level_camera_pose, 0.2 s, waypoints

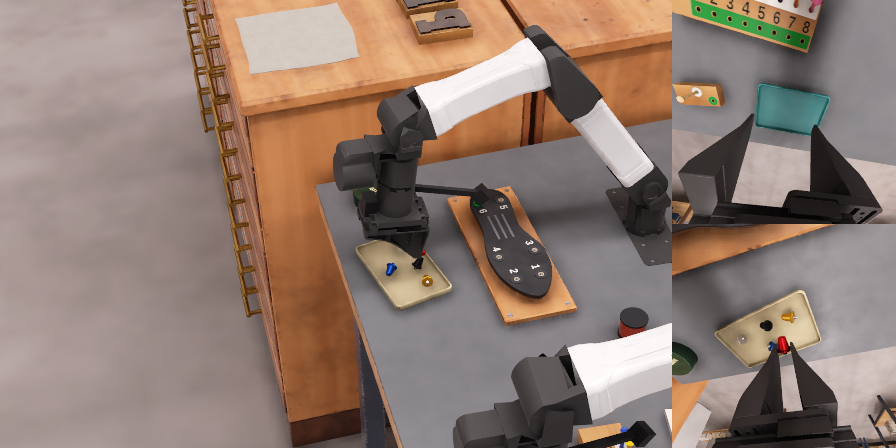R 56 1196 1306, -11 99 -2, 18 0 -98, 17. L 207 1160 780, -1 100 4, 20 4 -98, 75. Camera 2048, -4 66 75, 100 6 0
R514799576489599498518500402017 L552790445499600504520504402075

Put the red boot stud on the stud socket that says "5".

R521798583492600499519500402016
